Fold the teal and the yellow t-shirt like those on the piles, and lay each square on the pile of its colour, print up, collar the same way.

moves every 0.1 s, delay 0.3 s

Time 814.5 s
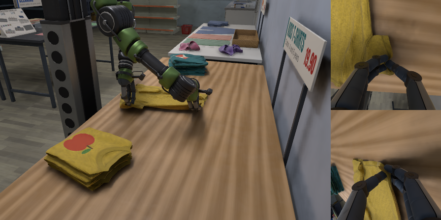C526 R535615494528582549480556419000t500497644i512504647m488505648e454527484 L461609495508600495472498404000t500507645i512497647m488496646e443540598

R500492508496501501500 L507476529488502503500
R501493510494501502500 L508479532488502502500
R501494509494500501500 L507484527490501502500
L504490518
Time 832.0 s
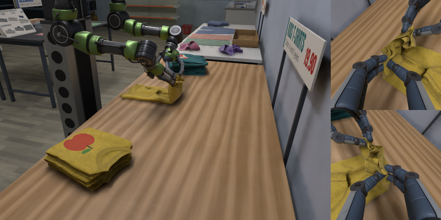C526 R505597521567564537567469433000t500492646i512506647m488505647e396540509 L514597547535564432407531481000t500508646i512495647m488495647e429541616

R472498508487488490500 L472498509506512484500
R472499508486488491500 L471499509507512485500
R471500509485487492500 L471500509508512485500
R471501509484488493500 L471501510509512486500
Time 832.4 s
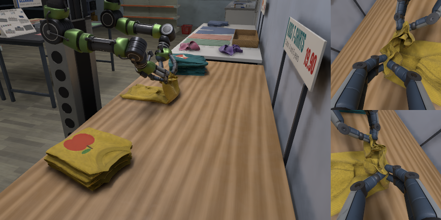C526 R497596523571560538570451448000t500492646i512506647m488505647e385538511 L506596550537560429413549495000t500508646i512495647m488495647e419539620

R471502509484487495500 L471502509509512486500
R471504509484488495500 L471504509510512487500
R472505509484487496500 L470505509511513488500
R471506509484487497500 L470506509512513488500
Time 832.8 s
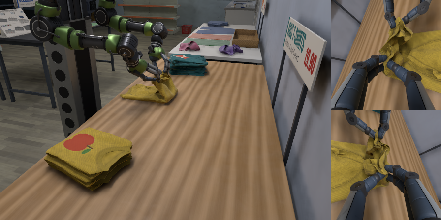C526 R487596526571560538571437467000t500492646i512505647m488505647e375535510 L496596553538560429423562512000t500508646i512495647m488495647e411536626

R471506509484487498500 L470506509512513489500
R471507509484487498500 L471507509512513489500
R471508510484487499500 L470508510513513490500
R471511510484487500500 L470510510514513491500
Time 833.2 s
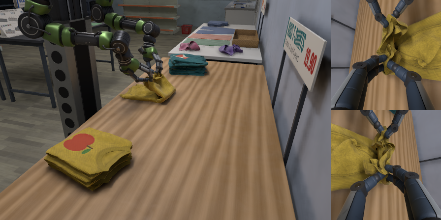C526 R478598529568564537571430490000t500492646i512505647m488505647e368532505 L487598556536564432435570531000t500508646i512495647m488495647e406532634

R471512510484488501500 L471512509514512492500
R471515509484488503500 L472515508515512493500
R472518509484488504500 L472519508515512494500
R473523509484488506500 L472523508516512496500
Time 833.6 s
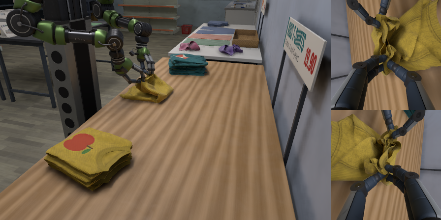C526 R468601532563569534570430513000t500493646i512505647m488505647e364529494 L477601559534570437449570550000t500508646i512495647m488495647e408529646

R475526509485489507500 L473526508516511498500
R479526507488492507500 L478526506514508500500
R485521505492494506500 L485521505510506501500
R491514502 L492513503
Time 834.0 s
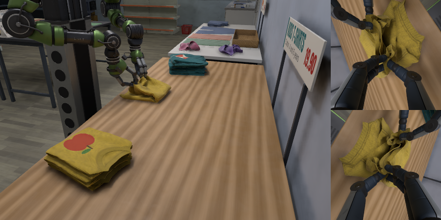C526 R459607535556578529570437534000t500493646i512505647m488505647e370529482 L467607562530578445461563567000t500508646i512495647m488495647e419529654

hold
L498502500
hold
hold
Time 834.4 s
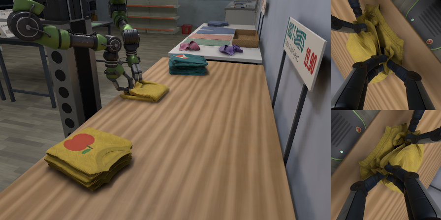C526 R454614536549583525571445544000t500493646i512505647m488505647e375531479 L462614563527584452465555576000t500508646i512495647m488495647e425530653

hold
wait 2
R501500500 L501500500
hold
hold
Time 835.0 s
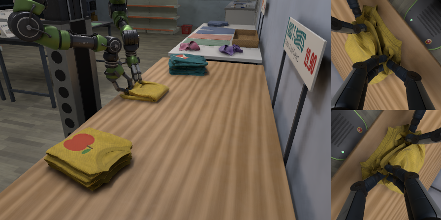C526 R454614536549584525571445545000t500493646i512505647m488505647e375531479 L462614563526584452465555576000t500508646i512495647m488495647e425531653

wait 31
Rt500517491
Rt500512493i500491495m500491495 Lt500486493i500508495m500508495
Rt500498497i500504498m500504498 Lt500501497i500495498m500495498
Rt500485500i500517500m500516500 Lt500515499i500483500m500484500
Rt500481501i500519501m500519501 Lt500519500i500481500m500482500
Rt500484502i500517501m500517501 Lt500516501i500484501m500484501
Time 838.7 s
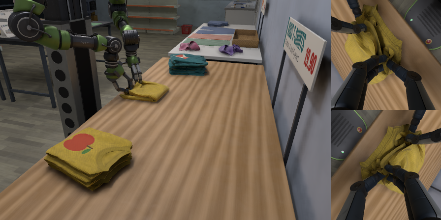C526 R454614536549584525571445545000t500492645i512506646m488506646e375531480 L462614563526584452465555576000t500508645i512493646m488493646e424531653

Rt500493500i500508500m500508500 Li500492500m500492500
Rt500498500 Lt500502500i500498500m500497500
hold
hold
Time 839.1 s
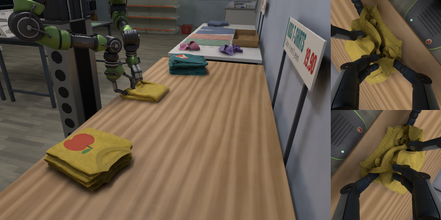C526 R454614536549584525571445545034t500474646i512525647m488525647e375531480 L462614563526584452465555576034t500526645i512475646m488475646e424531653

hold
R499500500i500499500 L499500501
R497500499 L498501503501500499500
R495501498499500500500 L497501505
R493501497 L496501506
R492501497 L495501507501500500500
R491501496499501501500 L495501508
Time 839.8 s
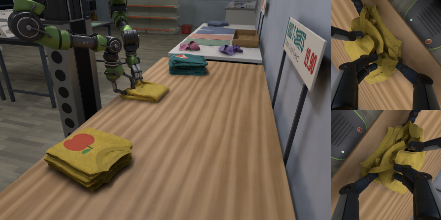C526 R453614536549584525571445545034t500474645i512525647m488525647e375531479 L462614564527584452466554577035t500526645i512475646m488475646e425530653

R491501496 L495501509501499500500
R491501496499500501500 L495500509501500500500
R491500496499499501500 L495500509
R491500496499499502500 L495500509502501501500
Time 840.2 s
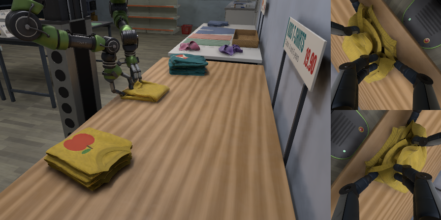C526 R451615535548584524571446545034t500474645i512525647m488525647e374530477 L460615566527584453466554577035t500526645i512475646m488475646e425529656

R492500495499499502500 L496500508502501501500
R493500495499499503500 L497500507503501502500
R496497495498499504500 L499497506503501502500
R498493495498498505500 L501493505505502503500
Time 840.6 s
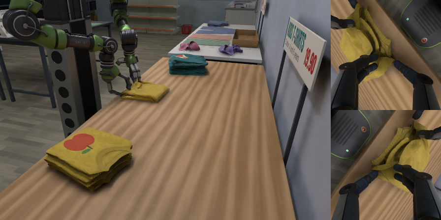C526 R448615533547585523572448546034t500474645i512525647m488525647e373529475 L459615569526585455466552578035t500526645i512475646m488475646e425528658

R501487496497498506500 L503487503506502504500
R503483497496498508500 L504483501508502504500
R506482499496498508500 L506482497508502504500
R510484501496497508500 L507484494508503504500
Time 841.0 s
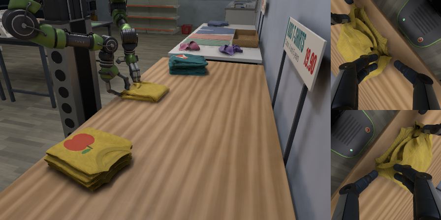C526 R447613531542588522573453549034t500474645i512525647m488525647e372529477 L459613571523588458466547581035t500526645i512475646m488475646e423528657

R512487502496497507500 L509487491507503504500
R512490503497497506500 L508490492506503503500
R508493502 L506493493
hold
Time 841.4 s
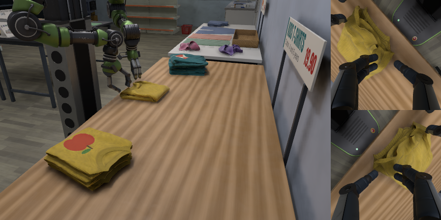C526 R449608531534592519576461553034t500474645i512525647m488525647e374531483 L461608570517592465466539586035t500526645i512475646m488475646e423531651

L501498499501500500500
hold
L499500500
hold
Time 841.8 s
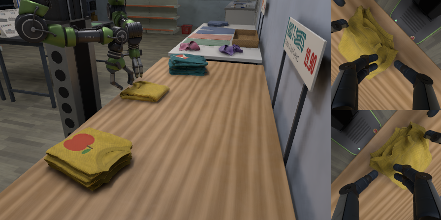C526 R451606532530594518576465554034t500474645i512525647m488525647e376533485 L462606568515594468467535588035t500526645i512475646m488475646e424533648

hold
R499501499500500501500t500494500i500506500m500506500 L499501499500500501500t500506500i500493500m500494500
R498502498500501502500t500491500i500509500m500509500 L498502499500499502500t500510500i500490500m500490500
R497504497501501503500 L496504498501499504500
